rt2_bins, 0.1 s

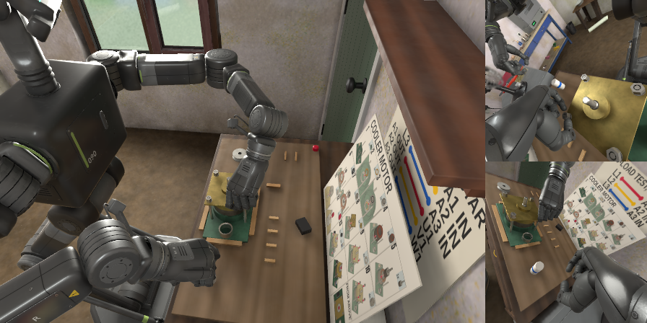R 395 -274 164, 0 0 -100, 82 58 -1, 9, tips 17 30 106, 18 65 108, 6 43 74, -10 40 66, -21 39 59. L 457 -44 104, 10 -5 -99, 51 86 1, 9, tips 18 -30 106, 18 -64 108, 6 -43 74, -10 -41 65, -22 -40 59. Base. Camera 546 -530 744, -13 70 -70, 99 15 -3

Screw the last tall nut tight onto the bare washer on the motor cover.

0 128 128 128 128 128 128 231 128 128 128 128 128 128 128 128 128 128 128 128 128 128 128 128 128 128 128 128 160 231 128 128 128 128 128 128 128 128 128 128 128 128 128 128 129 128 128 128
